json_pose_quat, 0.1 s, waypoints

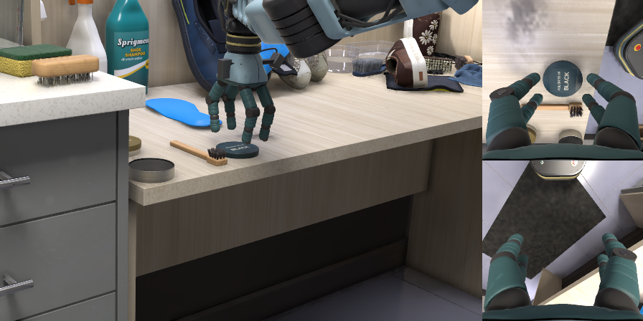R 457 33 954, 0 0 -100, 0 100 0, 112, tips 19 -66 131, 19 66 131, -19 66 131, -19 -66 131. L 517 530 793, -1 0 -100, -71 -71 0, 67, tips 19 43 131, 19 -41 132, -19 -41 132, -19 41 132. Camera -772 446 1137, 95 6 -30, 8 -100 5
{"right": {"position": [0.457, 0.033, 0.954], "rotation": [0.002, 0.000, 1.000, -0.001], "gripper": 0.112, "thumb": [0.019, -0.066, 0.131], "index": [0.019, 0.066, 0.131], "middle": [-0.019, 0.066, 0.131], "ring": [-0.019, -0.066, 0.131]}, "left": {"position": [0.517, 0.530, 0.793], "rotation": [0.000, -0.924, 0.382, 0.004], "gripper": 0.067, "thumb": [0.019, 0.043, 0.131], "index": [0.019, -0.041, 0.132], "middle": [-0.019, -0.041, 0.132], "ring": [-0.019, 0.041, 0.132]}}

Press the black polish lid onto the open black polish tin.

{"right": {"position": [0.456, 0.033, 0.954], "rotation": [0.001, 0.000, 1.000, -0.001]}, "left": {"position": [0.517, 0.530, 0.771], "rotation": [0.000, -0.925, 0.379, 0.004], "gripper": 0.063, "thumb": [0.019, 0.047, 0.131], "index": [0.019, -0.047, 0.132], "middle": [-0.019, -0.047, 0.132], "ring": [-0.019, 0.047, 0.132]}}
